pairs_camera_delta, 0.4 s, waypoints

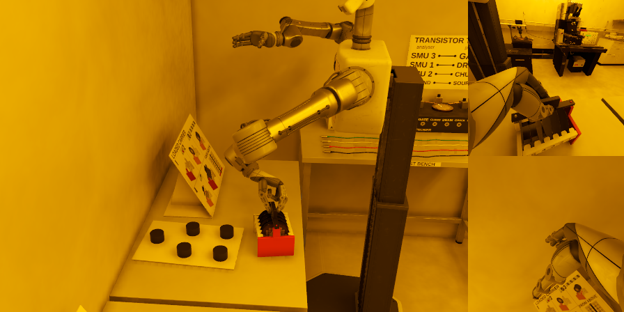R 56 -478 1971, -55 44 -71, -84 -27 48, 104, tips 9 -10 133, 25 112 135, 7 113 135, -11 113 131. L 135 180 1598, 8 97 -23, -100 9 1, 9, tips 17 -38 134, 20 -64 135, 7 -63 135, -11 -46 60. Base. Camera 1859, -1 -90 -44

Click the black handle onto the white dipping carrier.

R: position x=+0 y=+0 z=+0 | L: position x=-1 y=-16 z=-2 rotation rx=+0.0 ry=+0.0 rz=+0.0 grip=+21 thumb thumb_x=-2 thumb_y=+14 thumb_z=+0 index index_x=+2 index_y=-12 index_z=+0 middle middle_x=+0 middle_y=-10 middle_z=+0 ring ring_x=+0 ring_y=+1 ring_z=+6 | base forward=+0 left=+0 turn_left=+0.0
